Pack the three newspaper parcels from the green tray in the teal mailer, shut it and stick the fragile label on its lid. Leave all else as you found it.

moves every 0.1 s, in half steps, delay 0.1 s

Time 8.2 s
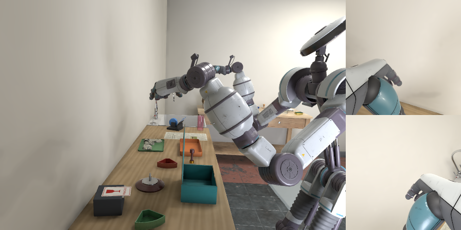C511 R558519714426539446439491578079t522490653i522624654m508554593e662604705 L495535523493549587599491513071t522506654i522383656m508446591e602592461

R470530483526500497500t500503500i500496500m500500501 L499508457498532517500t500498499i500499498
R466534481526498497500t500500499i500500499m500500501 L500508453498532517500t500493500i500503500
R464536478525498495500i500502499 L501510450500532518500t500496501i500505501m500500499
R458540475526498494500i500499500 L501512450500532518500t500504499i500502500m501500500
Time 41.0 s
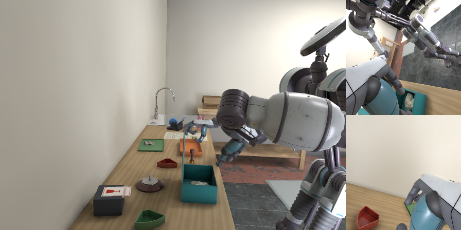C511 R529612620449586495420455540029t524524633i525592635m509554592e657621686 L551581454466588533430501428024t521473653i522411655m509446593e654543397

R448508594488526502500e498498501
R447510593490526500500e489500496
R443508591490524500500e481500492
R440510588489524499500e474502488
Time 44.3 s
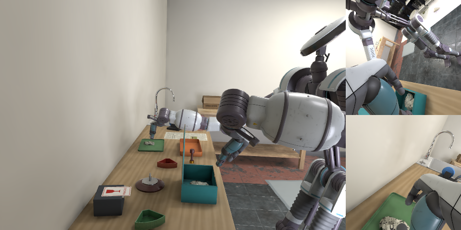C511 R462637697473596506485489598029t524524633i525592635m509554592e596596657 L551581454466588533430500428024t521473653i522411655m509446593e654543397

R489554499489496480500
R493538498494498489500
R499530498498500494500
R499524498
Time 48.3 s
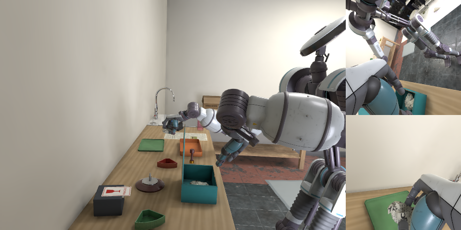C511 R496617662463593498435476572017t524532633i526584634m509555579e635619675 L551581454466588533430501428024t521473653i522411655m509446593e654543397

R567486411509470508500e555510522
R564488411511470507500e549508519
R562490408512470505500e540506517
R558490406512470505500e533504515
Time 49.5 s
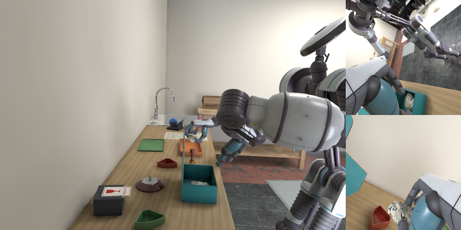C511 R533611603454589496411455510017t524532633i526584634m509555579e652623681 L551581454467588533430501428024t521473653i522411655m509446593e654543397

R532506394512470495500e462504469
R525504394513470494500e454502463
R521506393513468494500e449500459
R516508391512468493500e445500455
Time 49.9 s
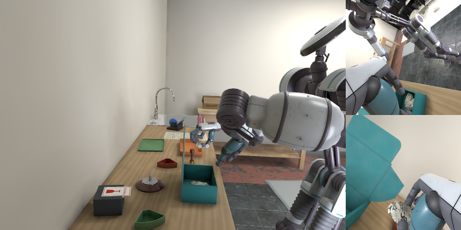C511 R540612577457590496411457483017t525532633i526584634m509555579e641624672 L551581454466588533430500428024t521473653i522411655m509446593e654543397

R514510391511468491500e440498449
R508512390510468490500e437494445
R502514392508468488500e435490442
R495514393510468487500e432486439
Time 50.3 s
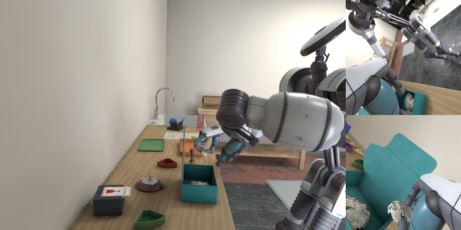C511 R543614557463593495415464462017t525532633i526584634m509555579e631624663 L551581454467588533430501428024t521473653i522411655m509446593e654543397

R490520397509466485500e432482439
R485522403507466484500e436478444
R485524422504470483500
R485520447503474485500
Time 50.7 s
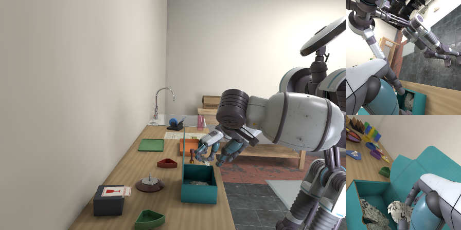C511 R542618535473596495424476440017t525532633i526584634m509555579e617620650 L551581454467588533430501428024t521473653i522411655m509446593e654543397

R490518472501482489500
R494508492499490493500
Rt501509497
Rt501506498i501495499
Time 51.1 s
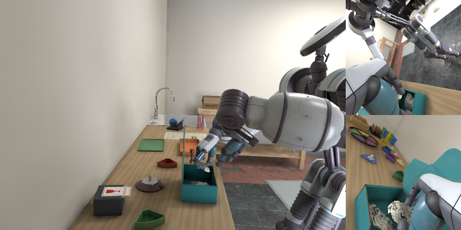C511 R541622527482598494431483430017t525532633i526584634m509555579e611617646 L551581454467588533430501428024t521473653i522411655m509446593e654543397

R500500500t501504499i500497500
hold
Rt500504498
R497506500503502495500
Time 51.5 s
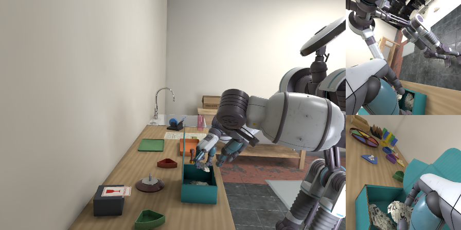C511 R541621527483598494431483429018t525532633i525585635m509555579e611617646 L551581454466588533430501428024t521473653i522411655m509446593e654543397

R496516501510502487500
R494534499513500481500
R494552499513500481500t500505498i500495498
R496566501510502487500t500504499
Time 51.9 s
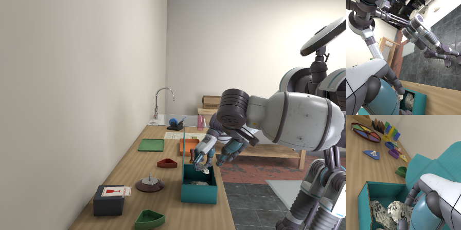C511 R540625528490600499430493429018t525532633i525585635m509555579e609616643 L551581454466588533430500428024t521473653i522411655m509446593e654543397

R498568501t501505498i501495498
R500558500t500504498i500496499
R500540500t500506498
R502530499t500505498
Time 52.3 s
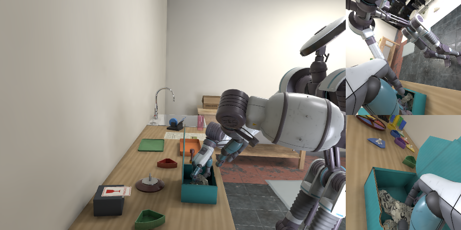C511 R540640528497600504429500430018t525532633i525585635m509555579e611619641 L551581454466588533430500428024t521473653i522411655m509446593e654543397

R500528500t500504499i500497499
R500518500t500502500i500498500
Rt500499500i500500499
Ri500501500
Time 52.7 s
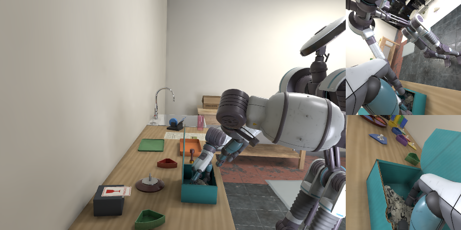C511 R540645528496600504429500430018t525531633i525585635m509555579e613620642 L551581454466588533430501428024t521473653i522411655m509446593e654543397

Rt500499500
Rt500499500i500501500
Rt501497500i500503500
Rt500497500
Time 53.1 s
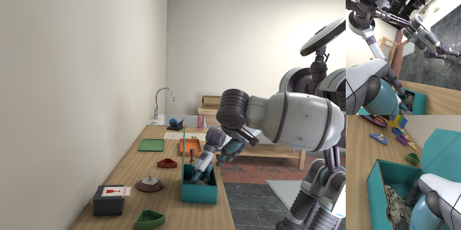C511 R540644528496600504429500430020t524530633i525586635m509555579e613620642 L551581454466588533430500428024t521473653i522411655m509446593e654543397

Rm500499503
Rm500500507
Rm500498509
Rm500499509
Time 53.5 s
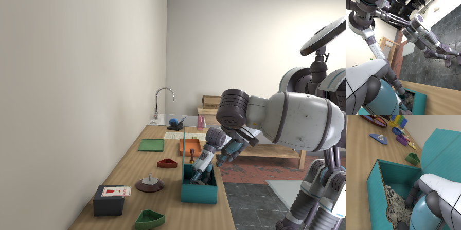C511 R540645528496600504429500430024t525527633i525589635m509555584e613620642 L551581454466588533430501428024t521473653i522411655m509446593e654543397

Rm500500506
Rm500501504
hold
hold
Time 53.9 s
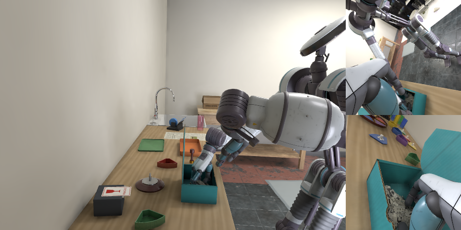C511 R540645528496600504429500430024t524527633i525589635m509554592e613620642 L551581454466588533430501428024t521473653i522411655m509446593e654543397

Rm500500501
hold
hold
R503500500
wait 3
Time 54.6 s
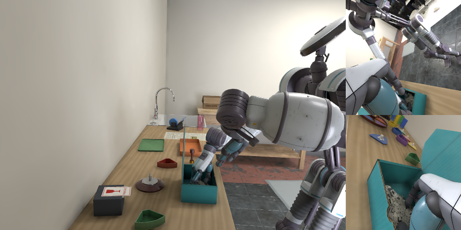C511 R541644528496600504429500430024t524527633i525589635m509554593e613620642 L551581454466588533430501428024t521473653i522411655m509446593e654543397

R500486500
R500470500
R499452498
R500442500
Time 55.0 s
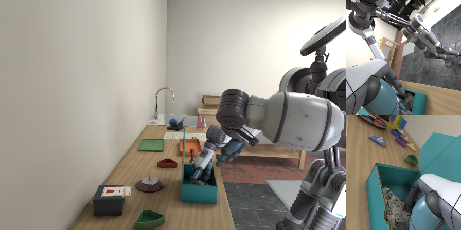C511 R541640528496600504429500430024t524527633i525589635m509554593e612619642 L551581454466588533430501428024t521473653i522411655m509446593e654543397

R504424502e470472501
R514412507
R527412514
R542428520
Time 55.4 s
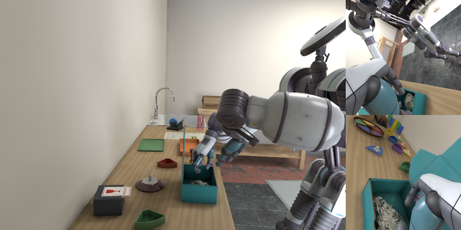C511 R544622529496600503429499430024t524527633i525589635m509554593e606613642 L551581454466588533430501428024t521473653i522411655m509446593e654542397

R536446519
R524462514
R514484507
R504496502
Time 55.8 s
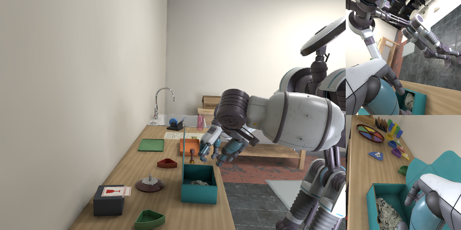C511 R550613532496600503429499430024t524527633i525589635m509554593e605612644 L551581454466588533430501428024t521473653i522411655m509446593e654543397

hold
hold
Ri500501500
Rt500497504i498505506
Rt500487515i497517516
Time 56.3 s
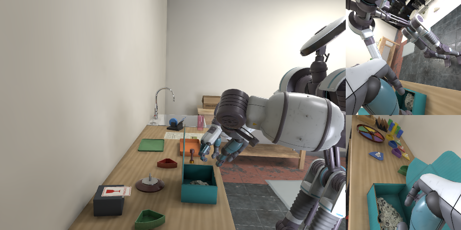C511 R550613532496600504429500430024t524527633i525589635m509554593e605612644 L551581454466588533430501428024t521473653i522411655m509446593e654543397

Rt501473519i497530517
Rt499468513i499528510
Rt498474503i500519501
Rt497486498
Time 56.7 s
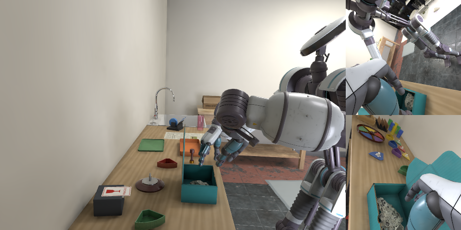C511 R550613532496600504429500430067t525500654i521621654m509554593e605612644 L551581454466588533430501428024t521473653i522411655m509446593e654543397

Ri500503499
hold
hold
hold
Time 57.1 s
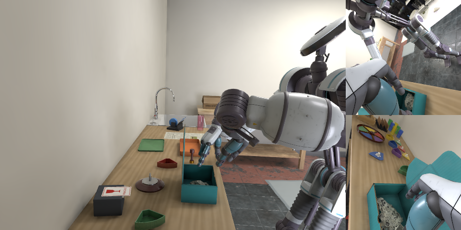C511 R550613532496600504429500430084t522486652i522627654m509554593e605612644 L551581454466588533430501428024t521473653i522411655m509446593e654543397

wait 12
R502498499498494507500t500506502i500497501 L497502505
R503496500497486513500t500509502i500496501m500500499 L492502512
R504494505497480518500t500505501i500499500m499500500 L490502516
R504492507497478521500t499505500i499497500 L490500516
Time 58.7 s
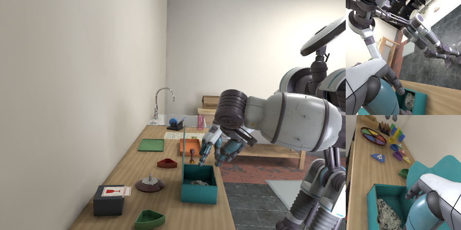C511 R550612532490599502434495425076t522493654i522623655m509554593e606612646 L550581455467588533430501428024t521473653i522411655m509446593e653543397

R503492510498478523500t499506500i499495500 L487502519
R502490512499476521500t500509500i500491500m501500500 L484504521
R499488511499476521500t500510500i500490500 L480504526
R499486514499474521500t500510500i500490500 L479504531
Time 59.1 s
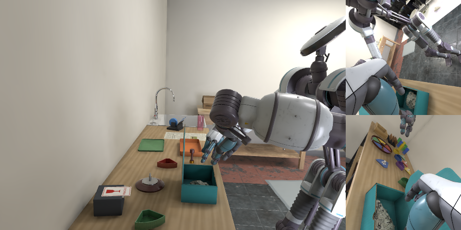C511 R550610534474596498450484415063t522501654i521615655m508554593e608611654 L547582459467588533430501428024t521473653i522411655m509446593e650544398

R498486517501474520500t500510500i500490500 L477504532498502501500
R495484519502474519500t500510500i500490500 L477504532
R492482522504474517500t500509500i500490500 L478502533e472502513
R491482523503472516500t500509500i500495500 L477502535e472500513
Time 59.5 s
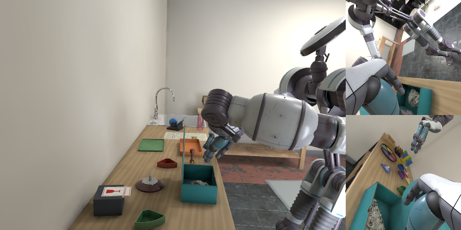C511 R548607538460591493470479407044t521514654i521602655m509554593e610607664 L542582466467588533430500429024t521473653i522411655m509446593e643546401

R489480524504472515500t500509500i500495500 L475502536
R487478529507472515500t500509500i500495500 L475504536
R484476531507470512500t500502500i500495500 L475502536
R483474532507470512500t500503500i501495500 L477502535
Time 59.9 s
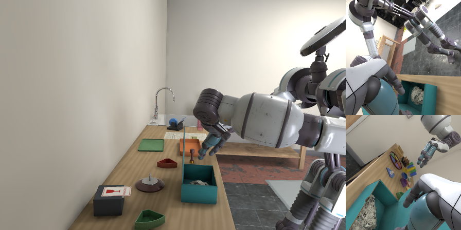C511 R546602543451586487492481402030t522524654i521595655m509554593e609599674 L537583474467588533430500429024t521473653i522411655m509446593e637547405

R481472534508470509500t500499500i500498500 L477500535
R478472536509470508500t500505499i500495499m500500499 L477500535
R475472539509470505500t500501500i500498500m499500500 L475502533500502500500
R475472539511470504500t500503500i500497500 L477504532e471500518
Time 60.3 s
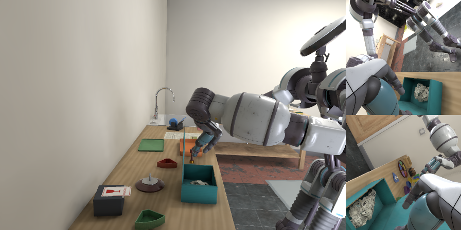C511 R541596550448584481516488402025t521527653i522590654m509554592e606588682 L532583481467588533430500429024t521473653i522411655m509446593e630549409

R472472538510470502500t500509499i501492499m500500498 L477504529e476498517
R471470537510468500500t500501500i500499500m500500501 L479502528e477502516
R469472538510468500500t500497500 L482506525e479504515
R469478538510468497500 L483508524
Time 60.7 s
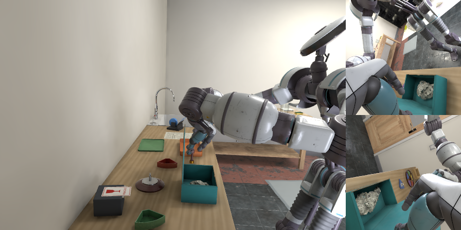C511 R535590558452584476538495408019t521531653i522587654m508554592e603579686 L527584488467588533429500430024t521473653i522411655m509446593e624549413

R468478534509470495500 L486504517
R469484528509472495500 L489504512
R474494519509476495500 L491508508
R480502511508480494500 L492508506
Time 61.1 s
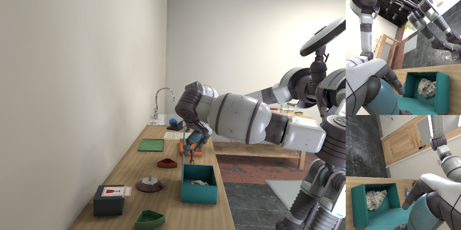C511 R529586565460587471558499418024t521527653i522589655m508554593e598573683 L524585491467588533429500429024t521473653i522411655m509446593e621550415

R488502505 L495504504
hold
R500500500
R501500502500500500500 L503500500
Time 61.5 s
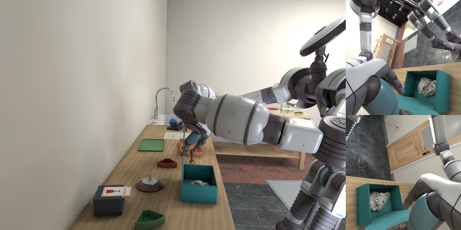C511 R527586566464588470563500422024t521527653i522589655m508554593e595572680 L523586492467588533429500430024t521473653i522411655m509446593e620550416

hold
hold
hold
hold
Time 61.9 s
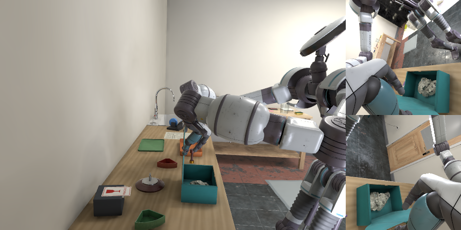C511 R527587566464588470563500422024t521527653i522589655m508554593e595572680 L523586492467588533429500429024t521473653i522411655m509446593e620551416

R496510498 L495510504
R492522494501502502500 L491520508
R485540489500504500500e501510494 L482536512500498500500
R480548488500506500500 L477544516500494500500
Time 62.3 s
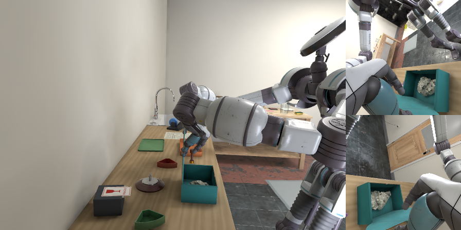C511 R526590565463588471562500422024t521527653i522589655m508554593e595573679 L522589493467588533429500429024t521473653i522411655m509446593e619552417

R480548488500508500500 L478548518500492500500
R485542489500508500500 L481542515500490500500
R493526488498512501500 L488526510501488502500e501506502
R500514490498518501500 L495512509501484502500
